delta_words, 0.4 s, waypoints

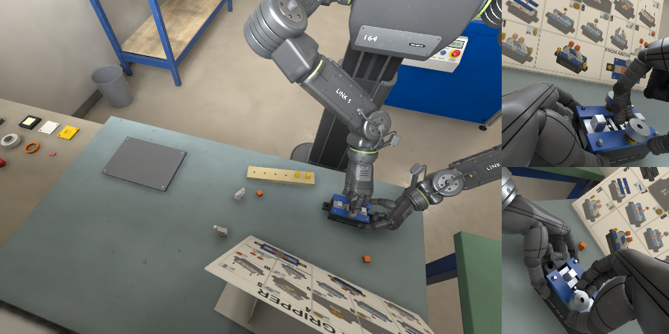R 264 612 302, -1 100 1, -6 1 -100, 24, tips 12 20 104, 20 58 105, 5 57 104, -8 36 48, -18 35 43. L 291 648 269, -81 53 26, 31 0 95, 35, tips 12 -7 105, 12 -72 105, 5 -37 53, -8 -36 47, -19 -35 43. Base. Camera 677, -1 84 54, 100 1 0

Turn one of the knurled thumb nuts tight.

R up 1 ccw 46 open 3t500499501i500501500m501503501r500499503l501498504 L right 0 tipaway 0 close 15t500481498i502519498m500500500r499500500l501500500 B500500500
